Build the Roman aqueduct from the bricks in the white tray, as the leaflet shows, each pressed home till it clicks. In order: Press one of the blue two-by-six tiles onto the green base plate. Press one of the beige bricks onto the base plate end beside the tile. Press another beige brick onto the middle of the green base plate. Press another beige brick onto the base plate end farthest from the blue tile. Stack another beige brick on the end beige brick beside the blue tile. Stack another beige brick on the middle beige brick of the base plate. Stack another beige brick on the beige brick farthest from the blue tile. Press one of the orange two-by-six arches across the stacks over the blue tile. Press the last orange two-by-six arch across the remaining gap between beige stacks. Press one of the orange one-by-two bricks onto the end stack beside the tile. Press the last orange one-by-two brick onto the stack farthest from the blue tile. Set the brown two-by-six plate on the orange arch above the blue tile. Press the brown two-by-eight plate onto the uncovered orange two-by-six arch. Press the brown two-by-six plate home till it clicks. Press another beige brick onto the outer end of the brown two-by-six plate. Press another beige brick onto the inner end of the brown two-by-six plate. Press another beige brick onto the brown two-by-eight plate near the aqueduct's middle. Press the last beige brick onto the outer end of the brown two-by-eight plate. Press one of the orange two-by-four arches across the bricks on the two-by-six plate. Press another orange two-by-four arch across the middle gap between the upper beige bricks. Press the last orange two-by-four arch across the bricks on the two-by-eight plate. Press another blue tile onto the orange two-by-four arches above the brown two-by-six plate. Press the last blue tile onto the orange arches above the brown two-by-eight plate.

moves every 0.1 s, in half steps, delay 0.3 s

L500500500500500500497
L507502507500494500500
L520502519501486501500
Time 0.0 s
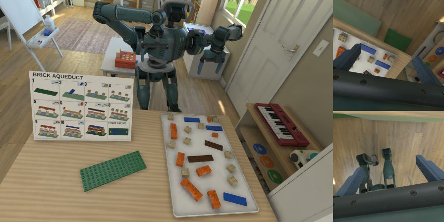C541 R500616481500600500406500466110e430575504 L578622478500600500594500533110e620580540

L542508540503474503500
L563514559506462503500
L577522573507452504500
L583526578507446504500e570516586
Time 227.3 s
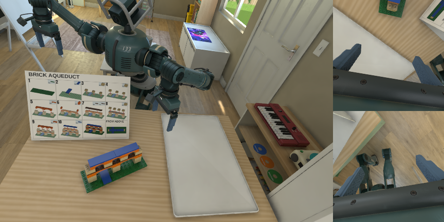C541 R377616466500600500410500543110e344575532 L515628381499600499449500586110e560606433

hold
hold
hold
hold
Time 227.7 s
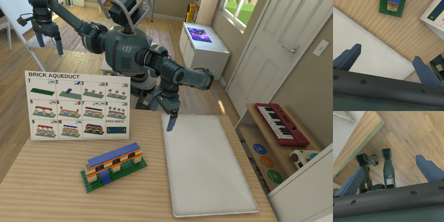C541 R377616466500600500410500543110e344575532 L515628381499600499449500586110e560606432

done
